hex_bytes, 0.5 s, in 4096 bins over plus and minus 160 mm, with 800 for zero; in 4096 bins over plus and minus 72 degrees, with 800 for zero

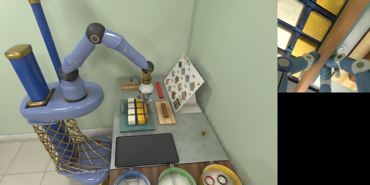R 28 697 827, -5 100 0, 100 5 7, 7, tips 0 -15 147, 6 7 143, -6 7 143. Base. Camera 817, -1 60 80, 100 2 0

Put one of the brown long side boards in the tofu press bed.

7F680C91F7F68047FFFFF800800800800800800800800800800800800
